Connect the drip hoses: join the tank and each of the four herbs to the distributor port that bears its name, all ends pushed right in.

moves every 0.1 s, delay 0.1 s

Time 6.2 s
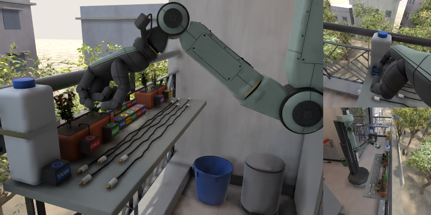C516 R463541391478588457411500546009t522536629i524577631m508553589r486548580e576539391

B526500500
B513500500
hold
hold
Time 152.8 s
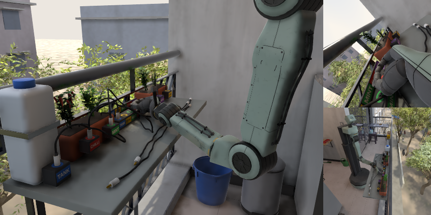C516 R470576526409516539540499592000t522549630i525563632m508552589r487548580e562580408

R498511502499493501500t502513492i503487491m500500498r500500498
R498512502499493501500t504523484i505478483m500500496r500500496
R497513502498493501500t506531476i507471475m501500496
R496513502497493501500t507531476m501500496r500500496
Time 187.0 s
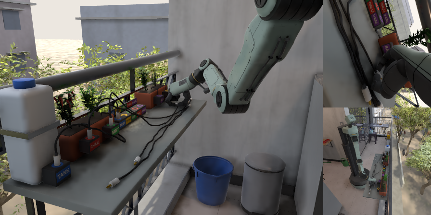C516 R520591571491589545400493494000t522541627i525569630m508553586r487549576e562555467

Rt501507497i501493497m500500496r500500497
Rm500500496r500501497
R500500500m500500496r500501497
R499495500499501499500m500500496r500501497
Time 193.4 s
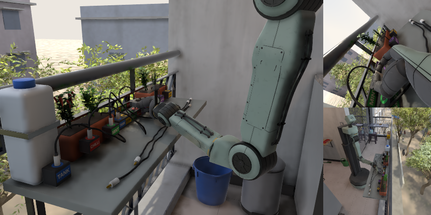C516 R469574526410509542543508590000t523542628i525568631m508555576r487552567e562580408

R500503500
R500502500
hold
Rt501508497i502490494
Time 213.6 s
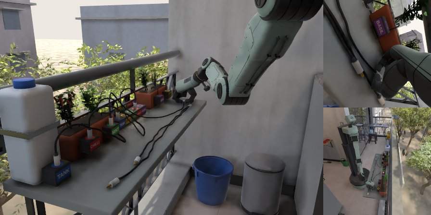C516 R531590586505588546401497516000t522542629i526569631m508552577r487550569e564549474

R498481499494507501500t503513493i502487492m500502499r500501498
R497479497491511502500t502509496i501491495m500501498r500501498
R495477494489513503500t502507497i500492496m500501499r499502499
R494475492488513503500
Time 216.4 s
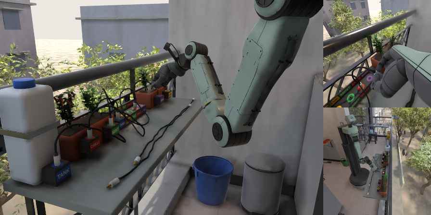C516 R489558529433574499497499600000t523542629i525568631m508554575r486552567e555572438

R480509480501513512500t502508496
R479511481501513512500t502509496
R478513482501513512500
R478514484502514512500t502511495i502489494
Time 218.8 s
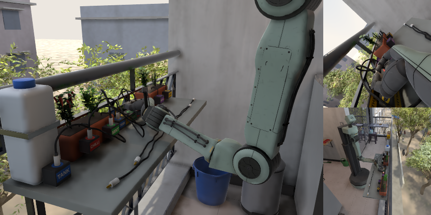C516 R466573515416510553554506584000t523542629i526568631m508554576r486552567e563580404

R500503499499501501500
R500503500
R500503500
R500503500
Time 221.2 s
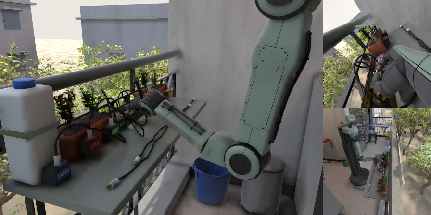C516 R466577515424540552559508580000t524542629i524568632m508554576r486552567e558580408

R500505497499515499500
R500505497499509499500
hold
R501505498499501500500
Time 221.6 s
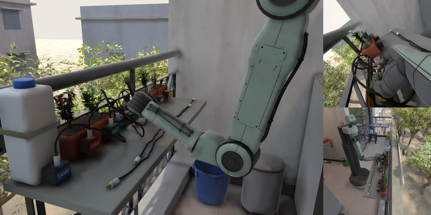C516 R467577515434540564572508569000t525542629i524568632m508554576r486552567e553579410

hold
hold
R500504498t499515492i503485491
R500502498t500505498i501495498
R500500498500500498500t500499500i500501500
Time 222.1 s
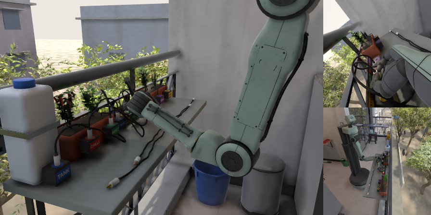C516 R467577515435540564572508568000t525542629i524568632m508554576r486552567e552579410

R499497499501500497500
R498491501502500497500t500499500
R497487502503500497500t498506497i501493496m500498514r501497512
R498489502503500498500t500514493i503485491m500498510r501497509
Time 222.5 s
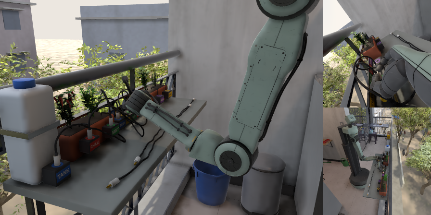C516 R466574515437541565573503569000t524542629i524569632m508553579r486550570e551578411

R499493502502500498500t500516492i503485491m500500503r500500503
R499496501m500500496r500500497
R500498500501500500500t502514493i503487493m500500496r500500497
R501500500t502515493i503486492m500500497r500501497
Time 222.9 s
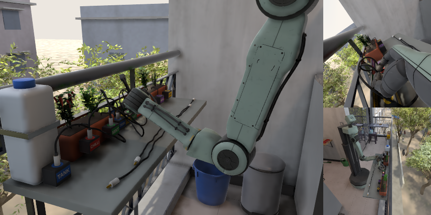C516 R466573515437541566573500569000t523545628i525565630m508552582r486549573e550578411

R501502500t502515492m500501498
R501504500t502516492i503485491r500501499
R500507500t502517491
R500512500i504484490
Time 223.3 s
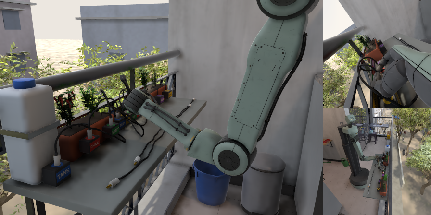C516 R466573515437540566573500569000t523545628i525565630m508553580r486550571e550578411

R500515500500499499500t502518491
R501519501499493499500
R501522501499487499500t502518491i504483490
R502522501499485499500t502519490
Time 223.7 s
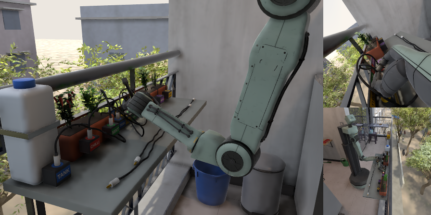C516 R465575515430539560565500576000t524545627i525565629m508553580r486550571e554579409

R503525500498485498500i504482489
R503524500498491498500
R503524499498497499500t501520489
Rt501521489i504481488m500500499
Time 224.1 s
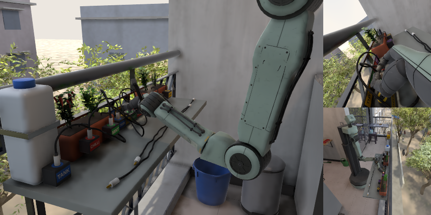C516 R465576515423539550554499584000t525545627i525565629m508553580r486550571e558579408

hold
R502522499t501522488i504480487r500500499
R502514499m500500499
R501505499i504479487m500501498r500501498
R501498500t501521489i504481488r500501498
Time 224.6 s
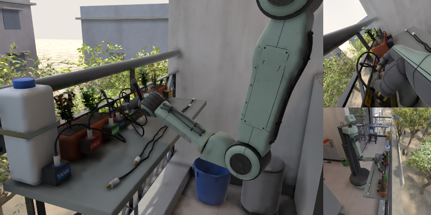C516 R465576515423541549554500584000t525546627i526565629m508553578r486550570e558580408

R501494500t500519490i503482489m500501498r500501498
R501494500
Rt501518490i504483489m500500499
Rt501512493i502489492m500499503r500499502
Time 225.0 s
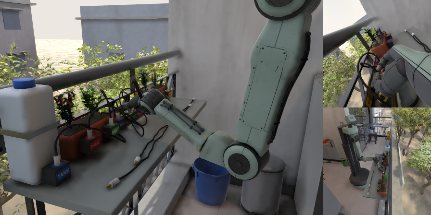C516 R465575515423541549554500584000t524546628i525565630m508554576r486552568e558580408

R501496499t500500498i500501498m500498509r500499506
Rt499492501i499510500m500498511r500497511
Rt500491501i499510500m500500505
Rt500492502i499509501m500500503
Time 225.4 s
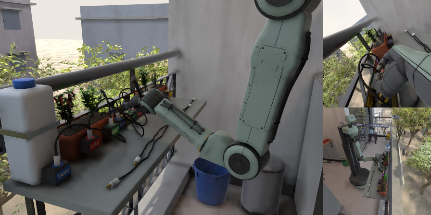C516 R465574515423540549554500584000t522544627i525568629m508552584r487550574e558580408

Rt500497501i499503501m499500504r500500502
hold
Ri500499500
hold
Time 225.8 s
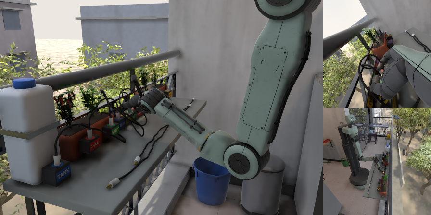C516 R465574515423541549554500584008t522537629i523577631m508552590r487548580e558579408

hold
hold
R512498495t500499500i500501500
R523495491499499499500t500498500i500502500
R527493493498495496500t500495500i499505500
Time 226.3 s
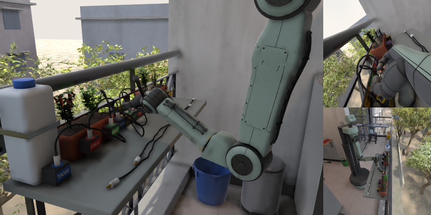C516 R469573514423541549554500584009t522536629i524577631m507552590r487548580e559580407

R526492498496491493500t500491502i499508500
R526490505496489491500t500493501
R526488509496488490500t500496499
R525486514496487489500
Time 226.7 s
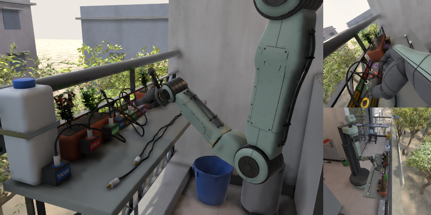C516 R480570513423552536542500591021t522528630i523585631m507552590r487548580e564580404

R524484518496487489500
R523484522497487488500
R521485525497486487500
R521487526498486487500
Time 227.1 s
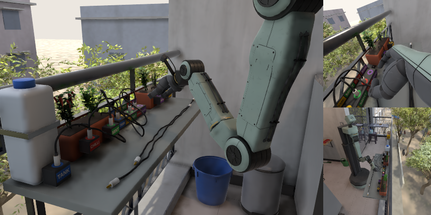C516 R491564521427566518523499597022t522528628i523585631m507552590r487548580e560579415

R521489527499486488500
R521491527499486488500
R521491528500487487500
R520492529501487487500
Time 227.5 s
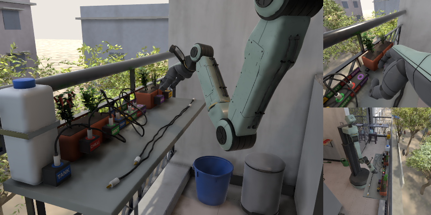C516 R501560532439579501501499600022t522528628i523585631m507552590r487548580e557574435

R519494529501487487500
R520495528502487488500
R520495529503487488500
R519496529503487488500
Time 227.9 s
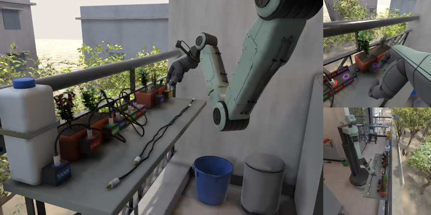C516 R510558544455589492480498598022t522528628i523585631m507552590r487548580e558565453

R519497529504487488500
R519498529505487488500
R519498529505487489500
R519499529506487489500
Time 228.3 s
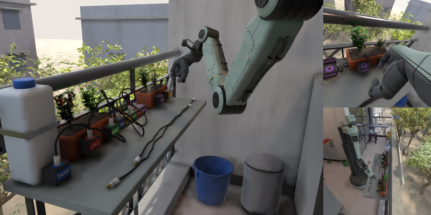C516 R519557557474596490460498592022t522528628i523585631m507552590r487548580e559555466

R518499529507487489500
R518500529507487490500
R519502529508487490500i500499499
R518504528509488490500t500501500
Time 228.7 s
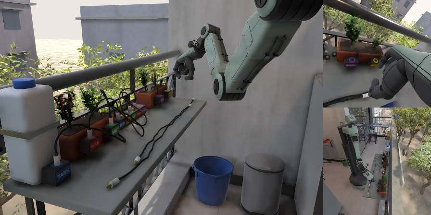C516 R528557570491599496442498581022t522528628i523585631m507552590r487548580e561546476

R518506528509488491500i500499500
R518508527509487492500t500503500i500497500
R517511526510487492500m500500499r500500499
R516515525510487492500t500499500i500500501r501500500
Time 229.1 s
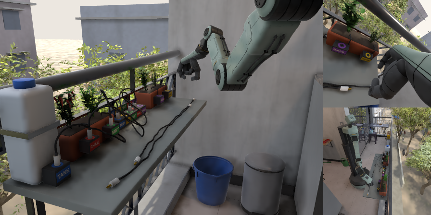C516 R537560583504600508426498568019t522529628i523583630m507552590r487548580e564538483

R515519523511487493500t500502500i500498500r500500501
R512524519511487494500t500503500i500495500r500500501
R510528515511487494500t500504500i501495500
R507529511512487494500t500504500i500496500m500500501
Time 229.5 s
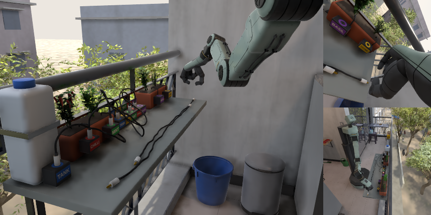C516 R543569593511596525414497551014t522532629i523579630m507552589r487548580e567535485

R504528506512487495500i500498500
R502524502510489496500t500502500
R501518501508491497500t500500499i500496499m500501499r500500499
R500511500505495499500t500498500i500499500m500501500
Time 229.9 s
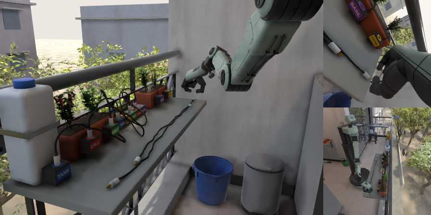C516 R545581597512590543405497532010t522535628i523576631m507552589r487548580e568539482

R500504500502498500500t500499500i500499500
Rt500501500i500501500
Rt500502500i500501500
hold
R499504499501501500500
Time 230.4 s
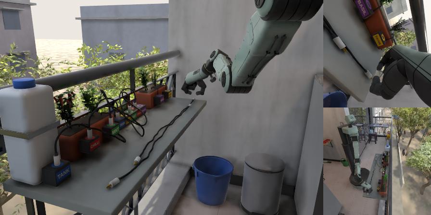C516 R545582597511589545405496531010t522535628i524576631m508553589r487548579e569540481

R498510498501501501500
R498515497501501502500
R499516497502501502500
R500514498
